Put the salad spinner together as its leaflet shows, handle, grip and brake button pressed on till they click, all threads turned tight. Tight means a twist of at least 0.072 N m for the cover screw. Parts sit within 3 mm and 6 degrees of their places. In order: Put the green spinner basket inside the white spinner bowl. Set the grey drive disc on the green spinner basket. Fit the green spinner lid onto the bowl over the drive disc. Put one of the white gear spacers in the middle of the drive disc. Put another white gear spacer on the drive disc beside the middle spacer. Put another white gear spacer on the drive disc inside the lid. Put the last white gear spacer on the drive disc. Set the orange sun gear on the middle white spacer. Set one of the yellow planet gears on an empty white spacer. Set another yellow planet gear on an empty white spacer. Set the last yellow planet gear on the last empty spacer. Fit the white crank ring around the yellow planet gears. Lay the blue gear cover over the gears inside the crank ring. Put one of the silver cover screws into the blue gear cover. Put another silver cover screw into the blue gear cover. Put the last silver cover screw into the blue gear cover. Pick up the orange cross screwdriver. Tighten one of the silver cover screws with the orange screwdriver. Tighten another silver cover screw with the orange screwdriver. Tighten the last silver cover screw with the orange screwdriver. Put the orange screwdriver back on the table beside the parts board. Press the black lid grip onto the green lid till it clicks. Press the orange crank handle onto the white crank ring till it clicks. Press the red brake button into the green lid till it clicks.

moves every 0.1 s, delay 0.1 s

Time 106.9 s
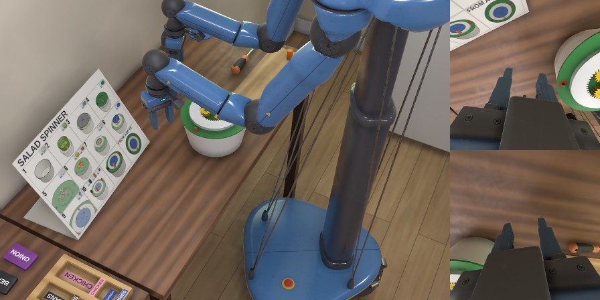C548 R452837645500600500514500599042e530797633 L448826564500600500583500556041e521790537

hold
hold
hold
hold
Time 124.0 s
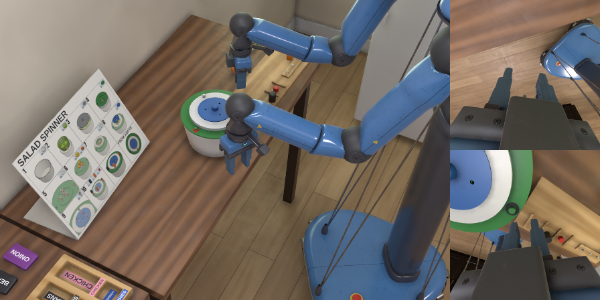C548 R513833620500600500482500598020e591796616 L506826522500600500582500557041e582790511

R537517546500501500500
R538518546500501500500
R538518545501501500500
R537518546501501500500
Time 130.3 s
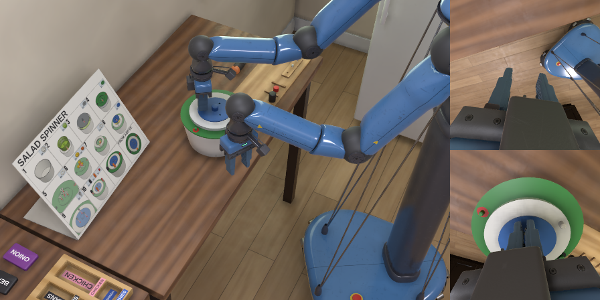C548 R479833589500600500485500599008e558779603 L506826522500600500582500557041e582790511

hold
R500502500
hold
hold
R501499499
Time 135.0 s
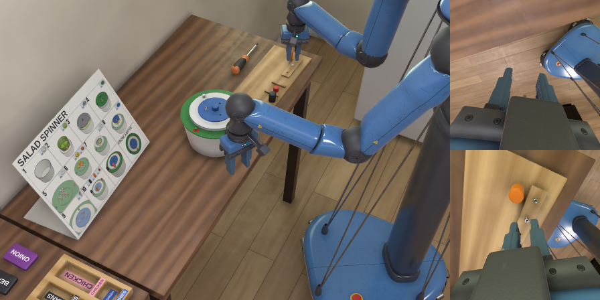C548 R558855679500600500600500501020e610799619 L506826522500600500582500557041e582790511

R500500500500500500500
hold
R500505500500504500500
R501514501500511500500
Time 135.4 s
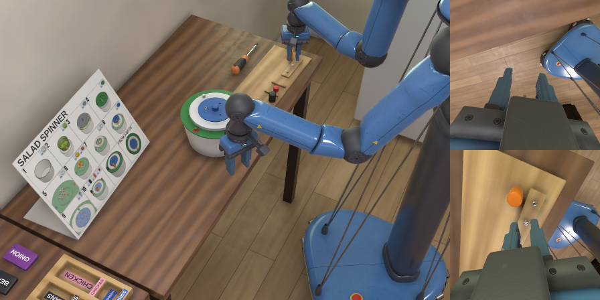C548 R558856679500600500600500501020e610799619 L506826522500600500582500557041e582790511

R502515501500512500500
R501508501
R500504500
R500505500
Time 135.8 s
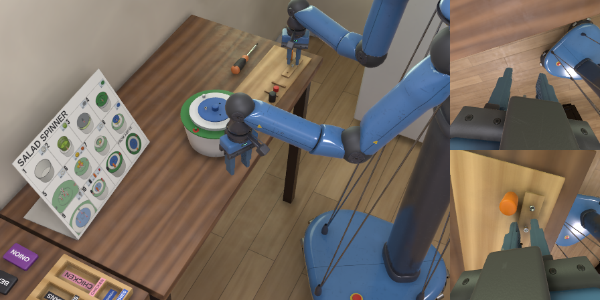C548 R558861679500600500599500488020e610799619 L506826522500600500582500557041e582790511

R500506500
hold
hold
R500499500500500500480
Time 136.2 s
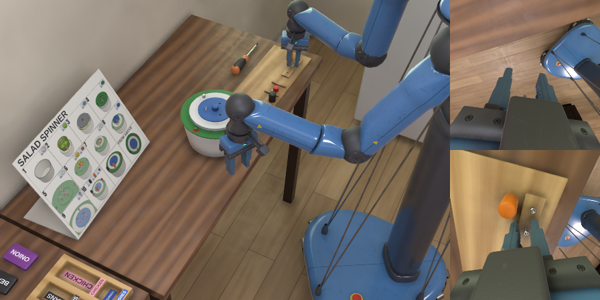C548 R558863679500600500599500488020e610799619 L506826522500600500582500557041e582790511

hold
hold
hold
hold
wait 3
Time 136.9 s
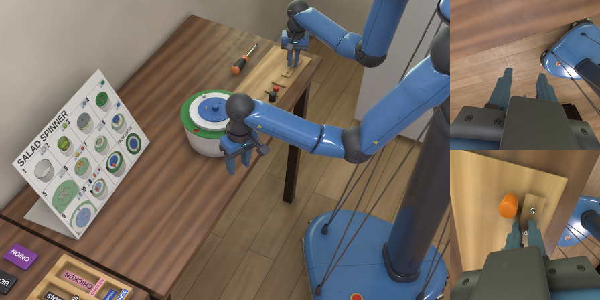C548 R558862679500600500599500488009e610799619 L506826522500600500582500557041e582790511

hold
hold
R501493500
R499485499
R493478491
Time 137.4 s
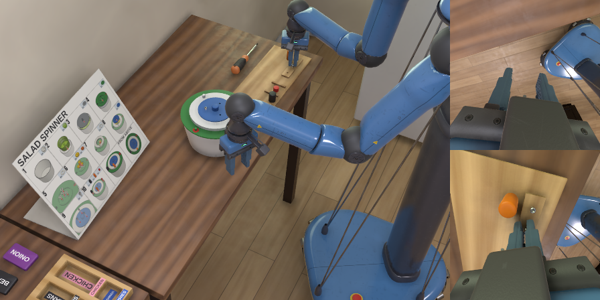C548 R558860679500600500599500488008e610799619 L506826522500600500582500557041e582790511

R484474481
R474474468
R466477459
R462479455
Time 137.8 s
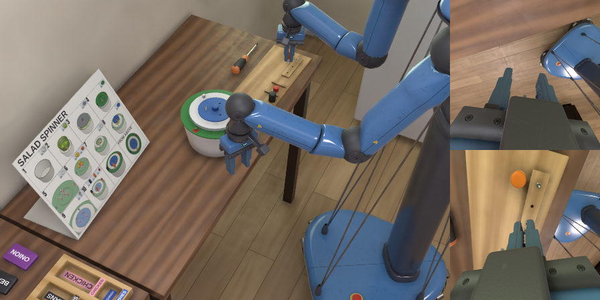C548 R549850669501600500599500488008e610799617 L506826522500600500582500557041e582790511

R461480454
R461481453
R461482453
R461482454
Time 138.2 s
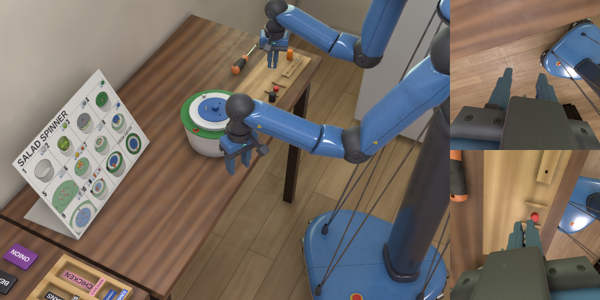C548 R535842651501600501599499488008e606799618 L506826522500600500582500557041e582790511

R461482454
R460482453500500501500
R459483453500500502500
R460483453
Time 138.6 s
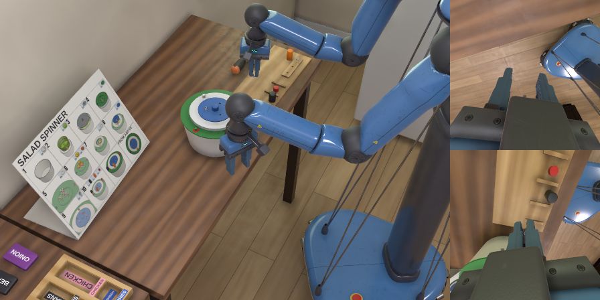C548 R516833628500600501599500488008e590796616 L506826522500600500582500557041e582790511

R460484453499500501500
R461487454499500500500
R464491458499500499500
R473500468
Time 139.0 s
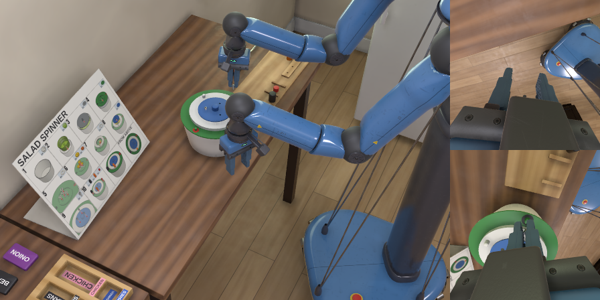C548 R499827607500600501599500488008e574790610 L506826522500600500582500557041e582790511

R482509478
R491511489
R498507498
R501503501
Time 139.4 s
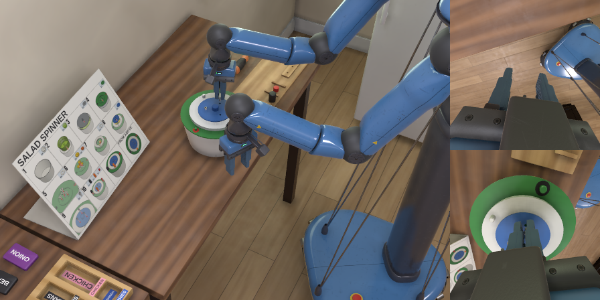C548 R492830599500600500599500488008e570788608 L506826522500600500582500557041e582790511

hold
hold
hold
R500501500
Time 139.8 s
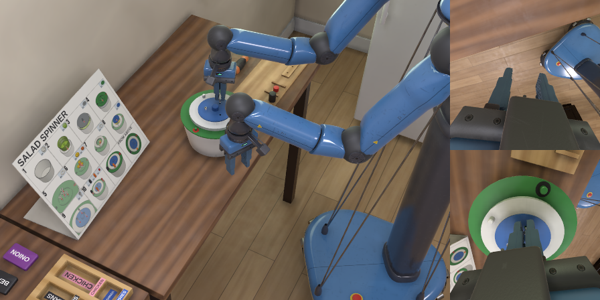C548 R492831599500600500599500488008e570788608 L506826522500600500582500557041e582790511

R500503500
R500505500
R500507500
R500505500
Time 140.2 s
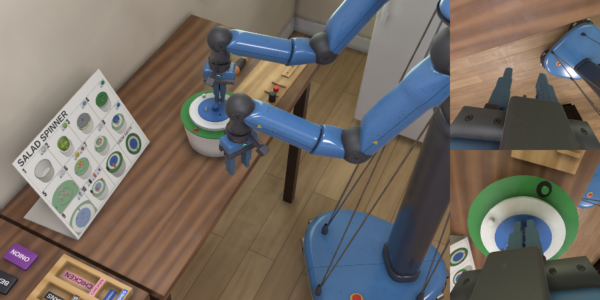C548 R492832599500600500599500488008e570788608 L506826522500600500582500557041e582790511

hold
R500500500
hold
R501499500500500500510
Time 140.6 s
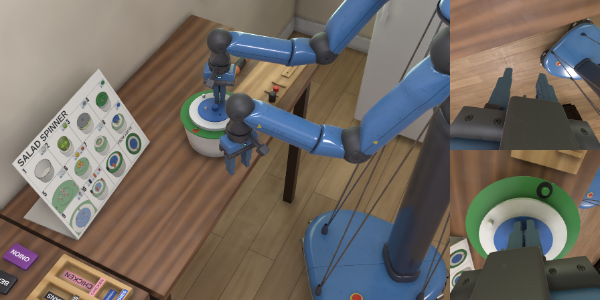C548 R492834599500600500599500488008e571788608 L506826522500600500582500557041e582790511

R500499500500500500508
R500499500
hold
hold
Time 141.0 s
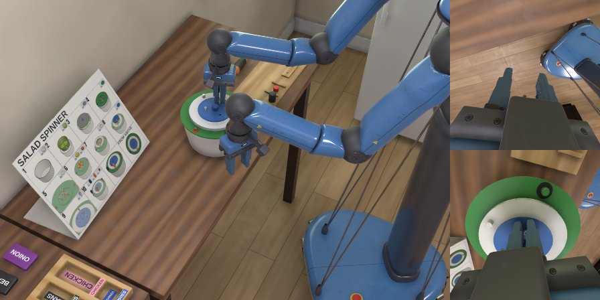C548 R492834599500600500599500488018e571788608 L506826522500600500582500557041e582790511

hold
R500498500
R500492500
R501486501500499500504
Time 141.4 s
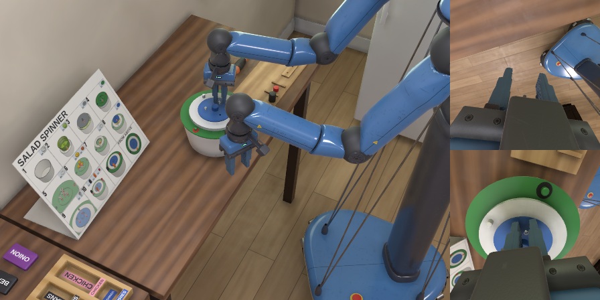C548 R492833599500600500599500488016e570788608 L506826522500600500582500557041e582790511

R507486507500492500500
R514490515500482500500
R523498526500470500500
R529505534500461500500
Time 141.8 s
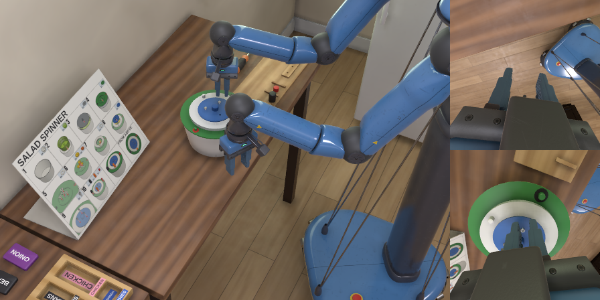C548 R496828603500600500600500508020e575790611 L506826522500600500582500557041e582790511

R532510538500457500500
R533512538500455500500
R534512538501454499500
R534512539501454499500
